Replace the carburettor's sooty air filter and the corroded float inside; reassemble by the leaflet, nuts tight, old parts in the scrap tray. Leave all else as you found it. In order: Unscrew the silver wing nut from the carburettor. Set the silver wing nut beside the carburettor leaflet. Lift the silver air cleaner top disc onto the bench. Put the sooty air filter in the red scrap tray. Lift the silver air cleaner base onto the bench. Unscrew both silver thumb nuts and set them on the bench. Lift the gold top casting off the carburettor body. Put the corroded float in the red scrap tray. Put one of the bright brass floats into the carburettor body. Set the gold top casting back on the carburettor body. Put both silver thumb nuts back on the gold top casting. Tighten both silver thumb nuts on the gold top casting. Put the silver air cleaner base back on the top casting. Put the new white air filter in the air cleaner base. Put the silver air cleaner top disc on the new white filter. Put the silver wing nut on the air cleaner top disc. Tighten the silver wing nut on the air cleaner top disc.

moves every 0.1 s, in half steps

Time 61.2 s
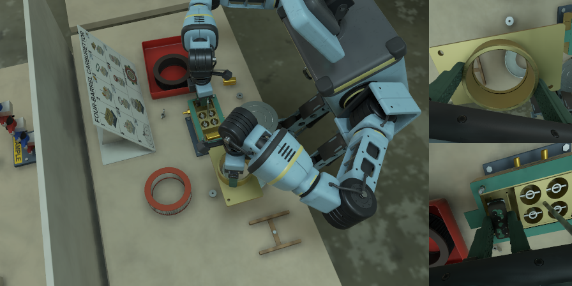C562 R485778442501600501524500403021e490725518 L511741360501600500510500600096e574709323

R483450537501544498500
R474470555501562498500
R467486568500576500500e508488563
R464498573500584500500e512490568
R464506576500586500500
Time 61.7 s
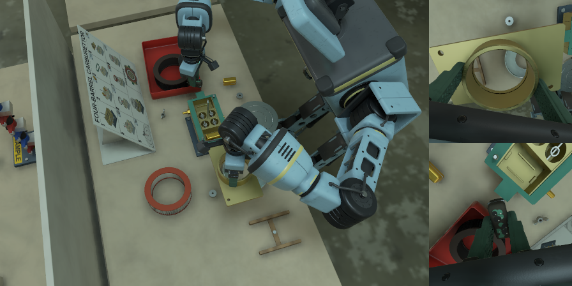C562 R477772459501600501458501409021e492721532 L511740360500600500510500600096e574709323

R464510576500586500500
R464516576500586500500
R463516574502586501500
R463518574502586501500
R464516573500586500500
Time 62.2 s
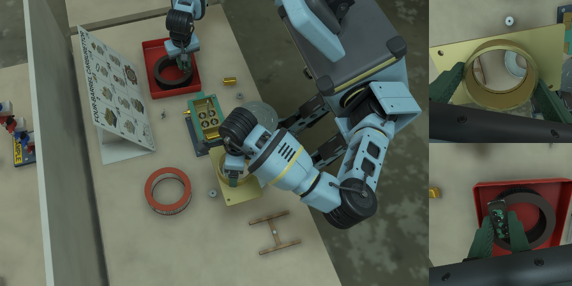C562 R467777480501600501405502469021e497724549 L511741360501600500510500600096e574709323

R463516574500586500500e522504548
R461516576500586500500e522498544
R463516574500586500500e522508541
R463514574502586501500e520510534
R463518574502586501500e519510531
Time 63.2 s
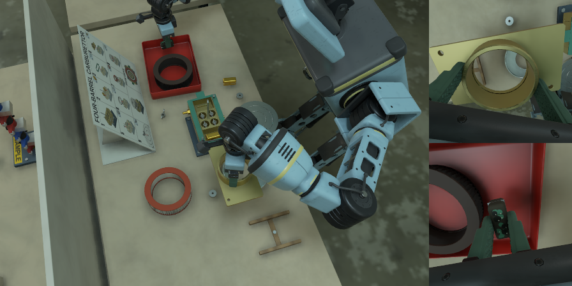C562 R448790518502600501465500594021e507729567 L511741360501600500510500600096e574709323

R485566527502530501500
R496550509499510502500
R500536500
R500524500
R500512500
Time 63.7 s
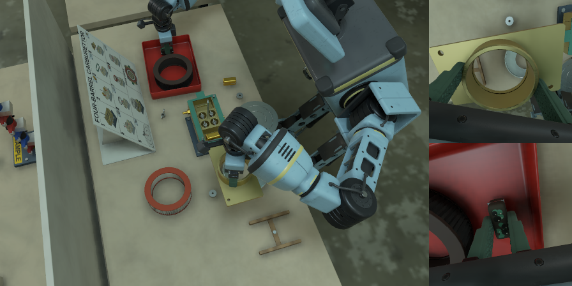C562 R447803522501600501478500598021e507734567 L511741360501600500510500600096e574709323

hold
hold
R500498500500500500513
hold
hold
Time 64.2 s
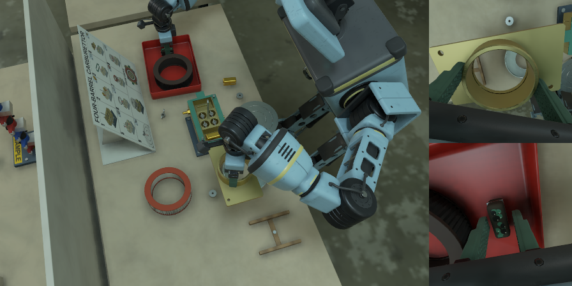C562 R447804522501600501478500598034e507734567 L511741360501600500510500600096e574709323

hold
R502496501
R503474500500498500500
R508452496500490500510
R521448488500472500500e509476512
R537456480500454500500e509478512
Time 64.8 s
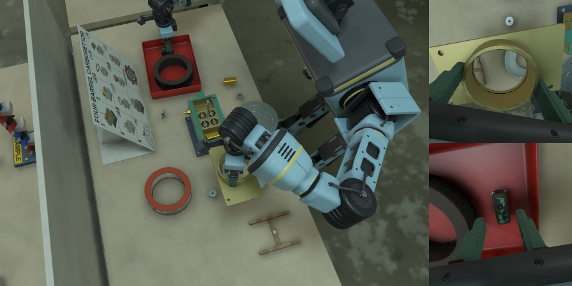C562 R449795520501600501468500595044e508731569 L511741360501600500510500600096e574709323

R550476470500434500500e511488513
R559492464500420500500
R563502465501416498500
R564500463501414498500
R566502461498412499500
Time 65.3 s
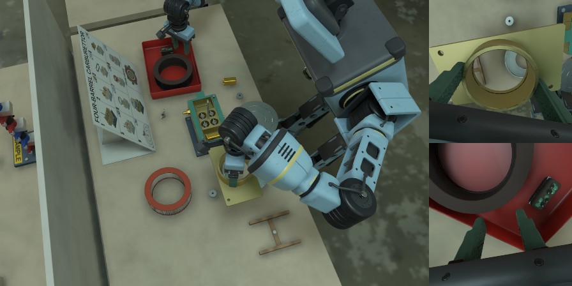C562 R464792511501600501413500549044e511730572 L511741360501600500510500600096e574709323

R564502463498412499500e502496501
R564502463498414499500
R564502460498414499500
R563504462500414500500
R564506463500414500500
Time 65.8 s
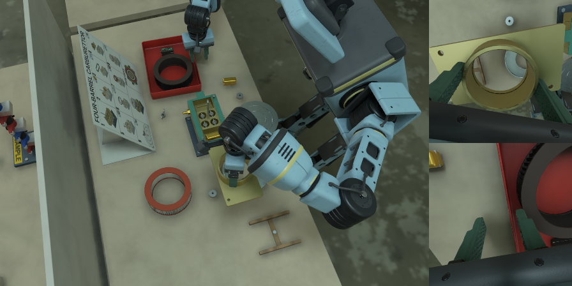C562 R480792501501600501403501475044e510730571 L511741360501600500510500600096e574709323

R563506465501414498500e488498489
R564506463500414497500e484496481
R563506462498414499500e482498474
R564508463500414500500e479500472
R562508463500416500500
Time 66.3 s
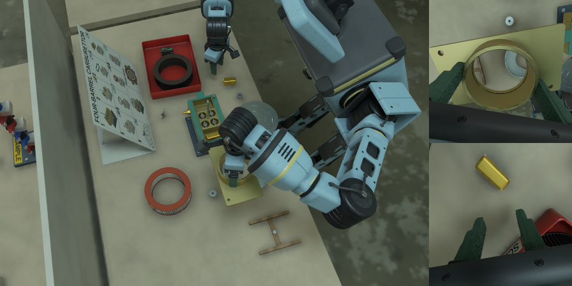C562 R498794490501600501453501412044e505730565 L511741360501600500510500600096e574709323

R558506465498420499500
R546504474500436497500
R533504482500454500500
R517502490500476500500
R507500498
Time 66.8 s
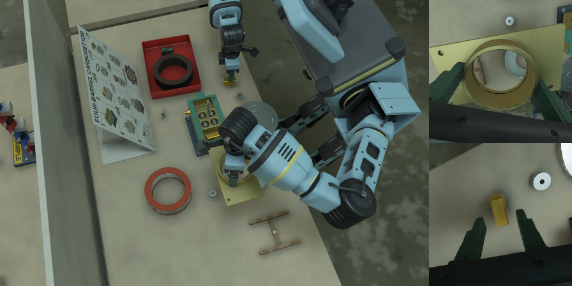C562 R510795482501600501512501401044e501731558 L511741360501600500510500600096e574709323

hold
hold
R496514502
R495528504498502499500
R498530503e502508504
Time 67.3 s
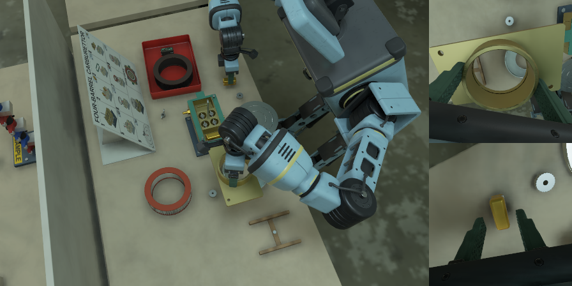C562 R510798483502600501512500401044e501733559 L511741360501600500510500600096e574709323

R499528502
R500524500
R500522500
R500514500
hold
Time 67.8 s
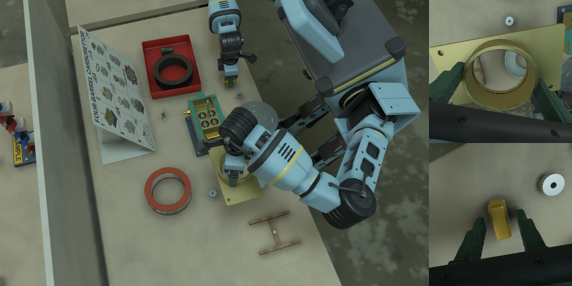C562 R510805483502600500512500401044e501735559 L511741360501600500510500600096e574710323

hold
R500500500500500500460
R500500500500500500460
R500500500500500500460
hold
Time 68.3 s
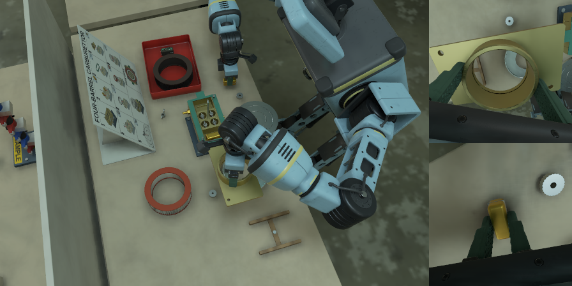C562 R510805483502600500512500401021e501735559 L511741360501600500510500600096e574710323

hold
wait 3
R498476496
R492450487
R480438466500496500500
R469436447502492501500
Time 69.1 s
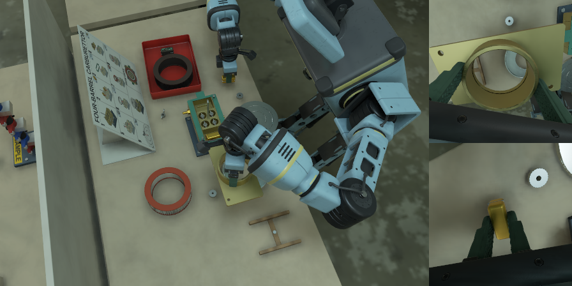C562 R508796479502600500513500401021e499731556 L511741360501600500510500600096e574710323

R463434436502492501500
R461432429500492500500e475458429
R461432429499492502500e480456433
R461432429499492502500
R461438432500492500500
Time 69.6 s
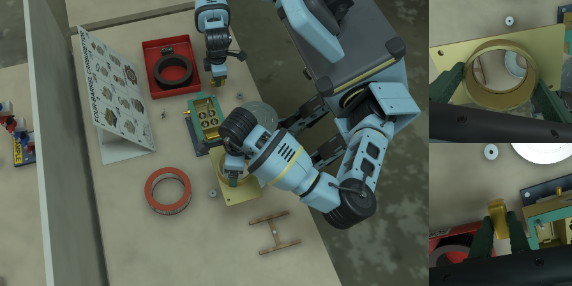C562 R497777460501600501521500402021e493721537 L511741360501600500510500600096e574710323

R459444430499492502500
R461474432499492502500
R463502436499492502500
R473526453499494502500
R481536471
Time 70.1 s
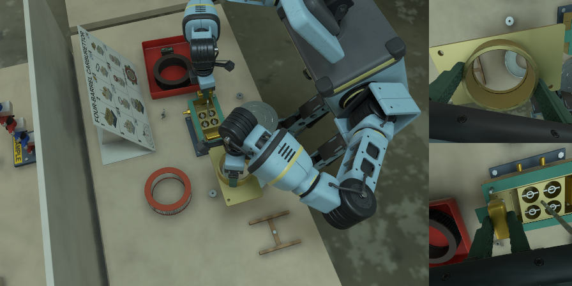C562 R487773443501600500528500404021e490719520 L511741360501600500510500600096e574709323

R491526488
hold
hold
R502500501
R502502501
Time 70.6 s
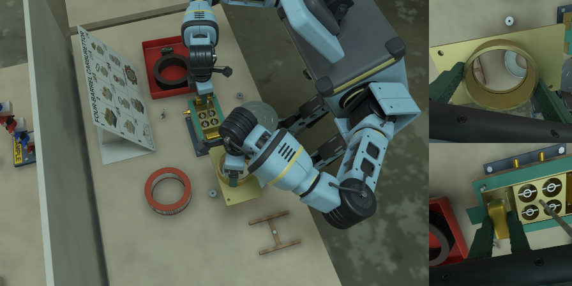C562 R486776441501600500528500404021e490721519 L511741360501600500510500600096e574709323

R501514498501498498500
R502526497
R501536498e499508494
R500540500e499512502
R500532500
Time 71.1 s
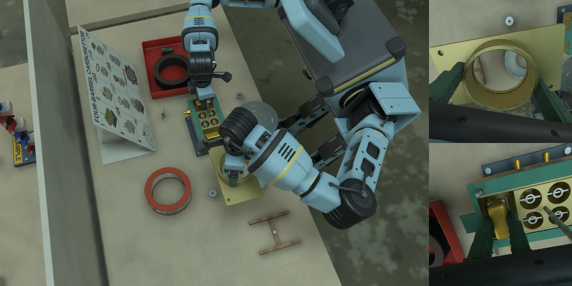C562 R486783441501600500529500404021e490724518 L511741360500600500510500600096e574709323

R502526501
R500518500
R500518500
R500510500
hold
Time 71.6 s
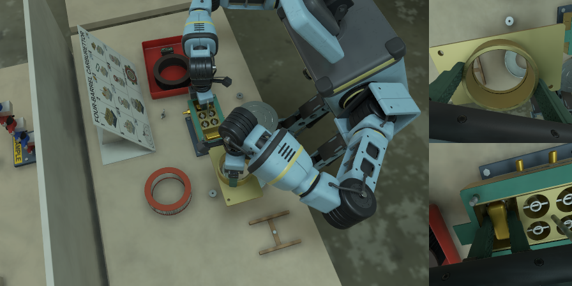C562 R486788441502600501529500404021e489727518 L511741360501600500510500600096e574710323

hold
R500502500500500500510
R500502500500500500504
R500498500
R502490501
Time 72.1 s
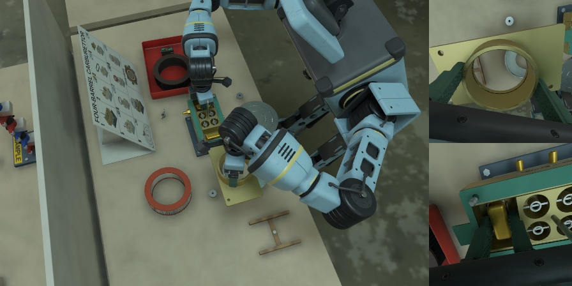C562 R486788441502600501529500404025e489727518 L511741360501600500510500600096e574710323

R502482501
R500480500
R500484500
R500490500
R500494500500500500490
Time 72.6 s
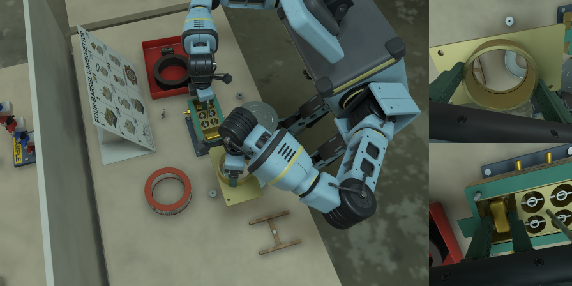C562 R486784441502600501529500404022e490725518 L511741360501600500510500600096e574710323

R500496500
R503484502 L499484502
R508464506500504500500 L498464506e496476509
R523456517500514500521 L493456522e488468516
R543468532500528500500 L488466543e475470524
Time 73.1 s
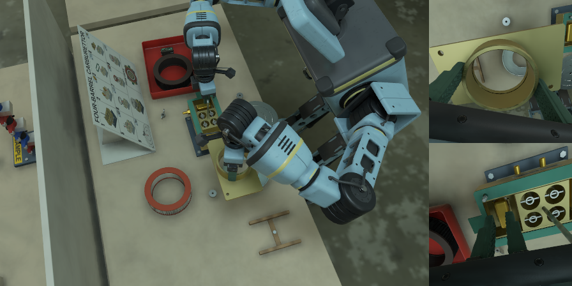C562 R488778442501600500524500403015e490721520 L511735362500600500510500600096e572706325

R562492548500542500500 L480484565e463478530
R573516556500550500500 L474496583e454484536
R576540559501550498500 L471504593e445486544
R570560554501546498500 L470506595e444486549
R563570549501542498500 L470506595e445486554
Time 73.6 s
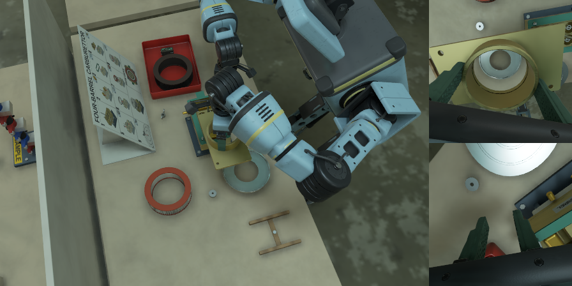C562 R509786458501600500477501403036e491722532 L503735387501600500510500600096e559701336

R561572545501542498500 L470506595e445490559
R553564539500536500500 L471508593e448492561
R542548531500526500500 L470508595500502503500e453490564
R526528519500516500500 L474518590e457496562
R511512508 L474532583
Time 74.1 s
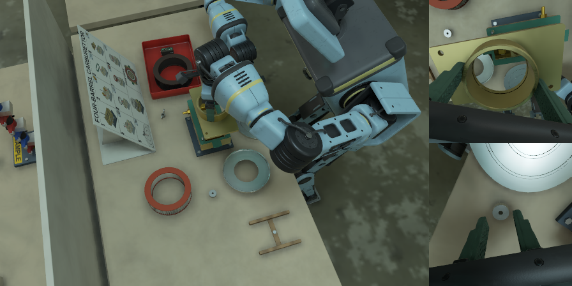C562 R520799466501600500453501412036e492731537 L495739412500600499510501599096e545699354

R502502501500502500500 L479554566
L486576547
L491586533
L493588527e481536513
L495574521
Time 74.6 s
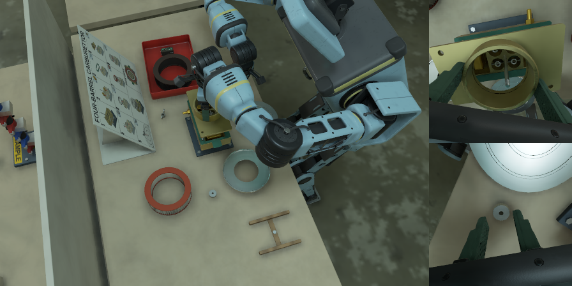C562 R520799466501600501453501412036e492731537 L491761424500600500510500599096e537708362

L497554515
L498534509
L500512503
hold
L500496500
hold
L500498500
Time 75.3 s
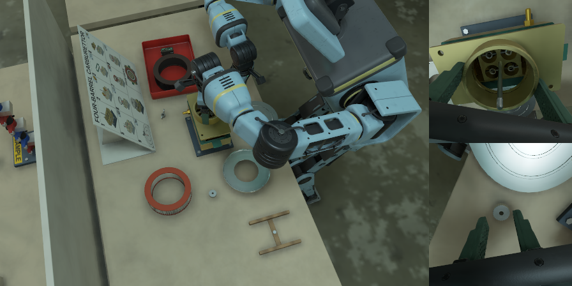C562 R520799466501600501453501412036e492731537 L491768425500600500510500599096e535712363

L500504500501500498500
L500508500
L500508500
L502506501
L503506500
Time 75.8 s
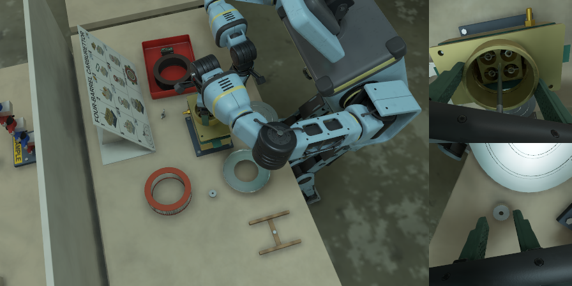C562 R520799466501600501453501412036e492731537 L491770425500600500510500599096e535714363

L501508498
L500508500
L500508500
L500508500
L500508500
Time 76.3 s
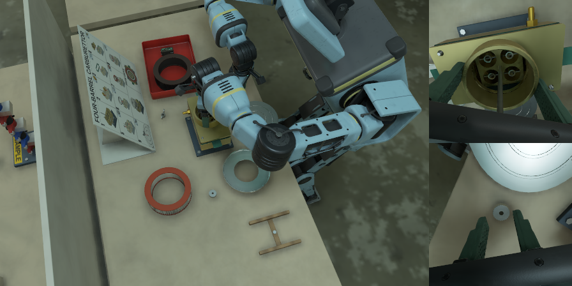C562 R520799466501600501453501412036e492731537 L491773425500600500510500599096e534715363

L500506500
L502504501
hold
hold
hold
L500502500498500499514
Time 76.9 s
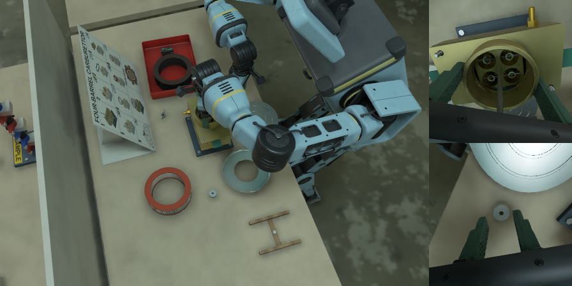C562 R520799466501600501453501412036e492731537 L491774425500600500510500599096e534716362

hold
hold
hold
L501488498
L500464497e506478499
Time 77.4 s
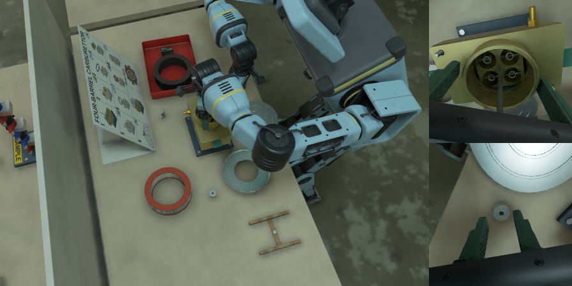C562 R520799466501600501453501412036e492731537 L491773425500600500510500599110e534716363

L499436494500500500460e509460502
L499416487500500500460
L501408478500502500460
L503414472500502500460
L502432464500502500460
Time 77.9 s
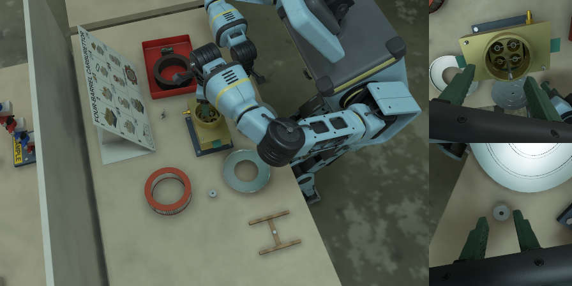C562 R520799466501600501453501412036e492731537 L491752421500600500511500599063e538705361

L502460450500502500473
L505494439498504499500e524496461
L506530435498504499500
L505554432500504500500
L505570432500504500500
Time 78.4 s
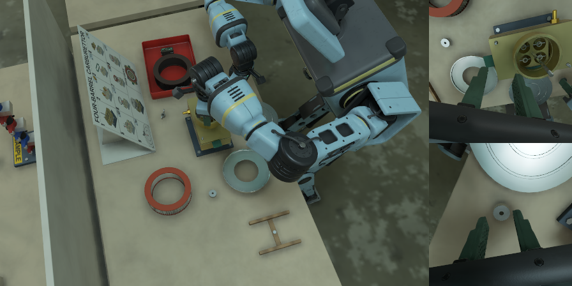C562 R520799466501600500453501412036e492731537 L492753405500600500514500599036e544707349

L505574432500504500500
L507576430500504500500e527540453
L507574430500504500500e530536455
L505574432500504500500e530536460
R500500500 L505576432500504500500e528538466
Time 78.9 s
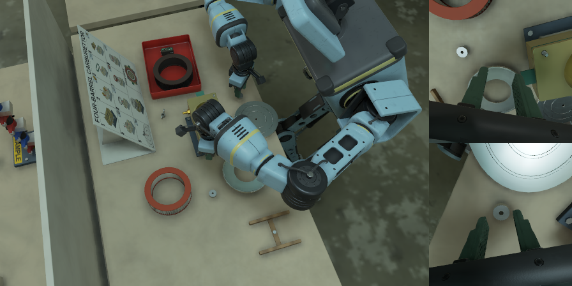C562 R520799466501600500453501412036e492731537 L494772387500600500518500598036e552718336

L505574432500504500500e528536469
L505570432500504500500
L507570433500504500500
L505564442499504502500
L502548457
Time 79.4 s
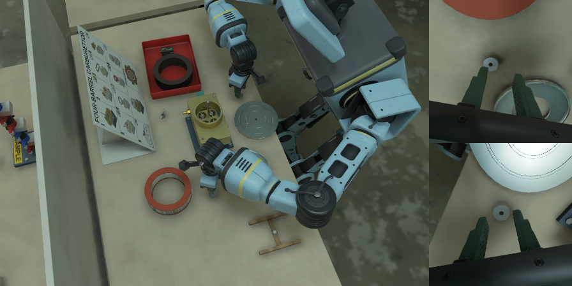C562 R520799466501600501453501412036e492731537 L495793367500600500522500597036e560728328

L502528474498502499500
L501510488
hold
hold
R498514499 L500514503502500501500
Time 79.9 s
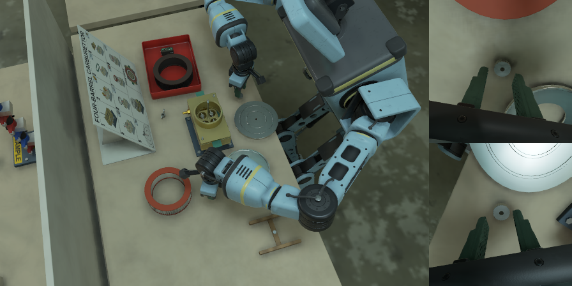C562 R520799466501600501453501412036e492731537 L495797364501600500523500597036e561730327

R496526499 L499526504500500503500
R497530500 L499530504
R499526502498500499500 L500526503
R500524500 L500524500
R500520500 L500522500
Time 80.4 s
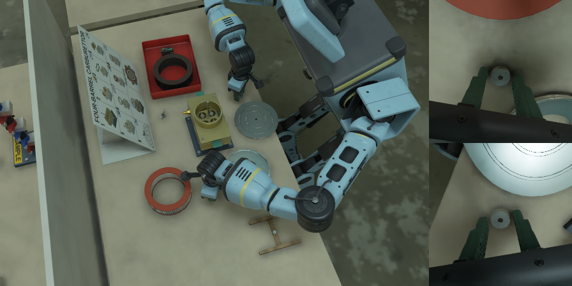C562 R520806466502600500453501412036e492735537 L495804365500600500523500597036e561734328

R500514500
hold
L500500500
R500500500500500500477 L500500500500500500477
hold
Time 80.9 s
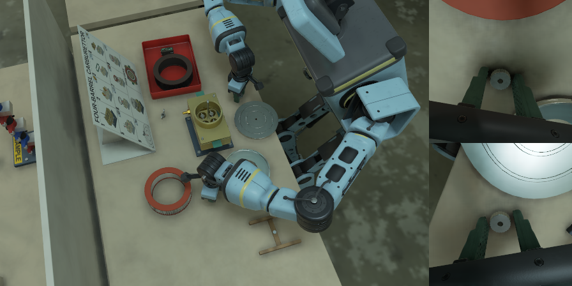C562 R520808466501600500453500412031e492736537 L495806365500600500523500597029e561734328

hold
hold
hold
hold
R497480498 L498478506e496482502
R490458493501498498500 L494454518
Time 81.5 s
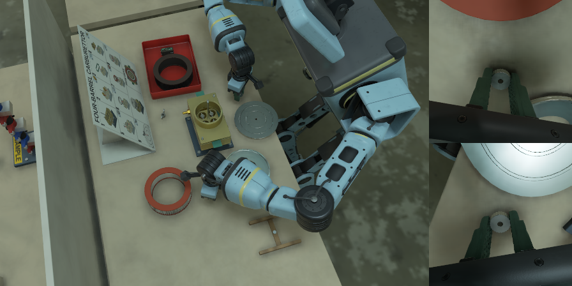C562 R519805465502600500453501412026e492735537 L495802366499600500523500597024e560733328

R477444483501496498500 L490440540500502500500
R464438471502494501500 L486438559501504498500
R458432466502492501500 L482436571501506498500
R454430464500492500500e497456480 L481436576500506500500e459468539
R453430463499492502500e500456480 L481434576500506500500e460462540
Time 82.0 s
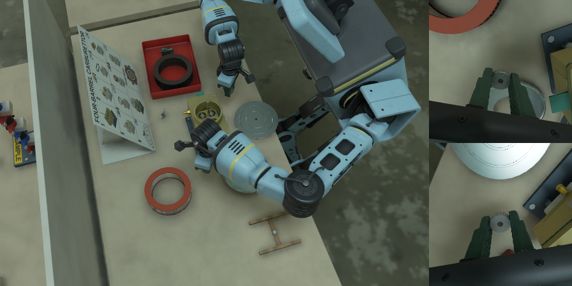C562 R508787457502600501459501409026e491725533 L491785383500600500528500596024e552725335

R453432466499490502500 L483434574500506500500e464464543
R452436464500490500500 L483438574500506500500
R454446464500492500500 L482446571500506500500
R461462469500494500500 L486458559
R469474477499496502500 L489472542500502500500
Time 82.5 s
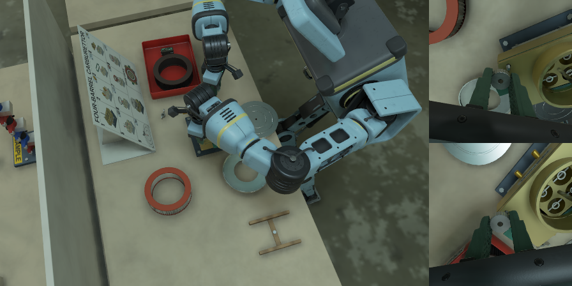C562 R496772448502600501466501406026e491717526 L487771402500600500532500595024e542717348

R484488488 L493486522
R497498498500498500500 L498496506
R500500500
hold
R500502500 L500502500
R500512500 L502514501
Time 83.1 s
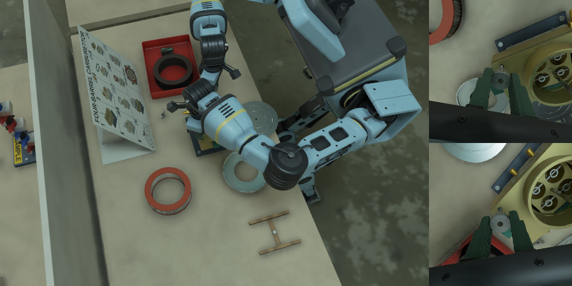C562 R495772447502600500467501405026e491717525 L486769403500600500532500595024e541717350

R497524500 L502526501
R497524500 L500526500e498510499
R499520502 L500522500e501502498
R499516502499500502500 L502518501
R500514500 L500514500
